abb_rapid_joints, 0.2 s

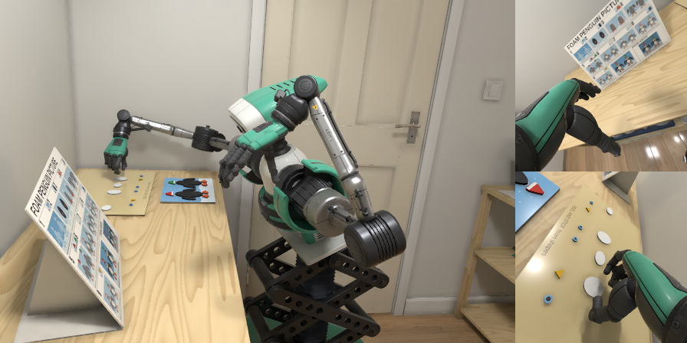R joints 109 66 -70 51 115 -97 -81, 589 -493 32, 0 0 -100, 34 94 0, 27, tips 16 18 107, 16 76 107, 6 44 74, -10 40 66, -21 39 59. L joints 158 90 -65 125 110 -115 40, 338 331 273, 1 0 -100, -100 1 -1, 96, tips 15 12 123, 21 -106 124, 4 -106 125, -13 -107 122, -28 -104 102. Torso joints 66. Base. Camera 620 1164 561, -32 -90 -29, -95 32 7
T_ROB_R: MoveAbsJ [108.6,65.7,-69.7,50.6,115.2,-96.9,-80.5], vmax, fine, tool0;
T_ROB_R: g_MoveTo 27.2;
T_ROB_R: Set_thumb [16.0,17.8,106.7];
T_ROB_R: Set_index [16.1,76.4,107.5];
T_ROB_R: Set_middle [6.5,43.6,74.0];
T_ROB_R: Set_ring [-9.6,40.3,65.7];
T_ROB_R: Set_little [-21.2,38.8,59.2];
T_ROB_L: MoveAbsJ [158.0,89.6,-65.3,125.2,110.0,-115.4,39.9], vmax, fine, tool0;
T_ROB_L: g_MoveTo 96.0;
T_ROB_L: Set_thumb [15.1,12.0,123.1];
T_ROB_L: Set_index [21.1,-105.7,124.2];
T_ROB_L: Set_middle [4.0,-106.2,125.3];
T_ROB_L: Set_ring [-12.5,-106.9,121.5];
T_ROB_L: Set_little [-28.1,-104.4,102.2];
Set_torso [66.1];
Set_base [0.0,0.0,0.0];

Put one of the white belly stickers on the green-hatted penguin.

T_ROB_R: MoveAbsJ [106.1,66.3,-69.5,51.6,116.2,-95.2,-81.1], vmax, fine, tool0;
T_ROB_R: g_MoveTo 27.3;
T_ROB_R: Set_thumb [16.1,18.1,107.4];
T_ROB_R: Set_index [16.1,77.2,107.9];
T_ROB_R: Set_middle [6.5,43.6,73.6];
T_ROB_R: Set_little [-21.0,38.7,59.2];
